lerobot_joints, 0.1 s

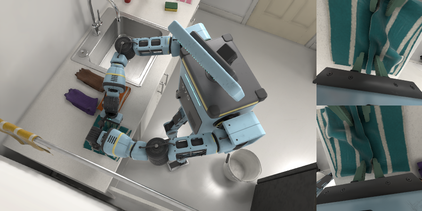R joints 84 28 -95 92 74 -65 16, 483 -83 926, 15 19 -97, 77 -64 0, 22. L joints 88 -5 -104 38 99 -75 -88, 557 8 924, -4 -4 -100, -77 64 0, 30. Torso joints 521. Base. Camera 472 400 2173, -21 -38 -90, -94 34 7
{"right_j1.pos": 83.7, "right_j2.pos": 28.3, "right_j3.pos": -95.3, "right_j4.pos": 92.1, "right_j5.pos": 74.4, "right_j6.pos": -65.5, "right_j7.pos": 16.5, "right_grip.pos": 20, "left_j1.pos": 88.1, "left_j2.pos": -4.5, "left_j3.pos": -103.9, "left_j4.pos": 37.7, "left_j5.pos": 98.9, "left_j6.pos": -75.3, "left_j7.pos": -88.4, "left_grip.pos": 28, "t1.pos": 520.6, "forward.pos": 0.0, "left.pos": 0.0, "turn_left.pos": 0.0}

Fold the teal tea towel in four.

{"right_j1.pos": 83.7, "right_j2.pos": 28.2, "right_j3.pos": -95.4, "right_j4.pos": 91.8, "right_j5.pos": 74.2, "right_j6.pos": -65.4, "right_j7.pos": 16.3, "right_grip.pos": 20, "left_j1.pos": 87.9, "left_j2.pos": -4.5, "left_j3.pos": -104.0, "left_j4.pos": 37.6, "left_j5.pos": 98.8, "left_j6.pos": -74.9, "left_j7.pos": -88.4, "left_grip.pos": 27, "t1.pos": 520.0, "forward.pos": -0.1, "left.pos": -0.2, "turn_left.pos": 0.0}
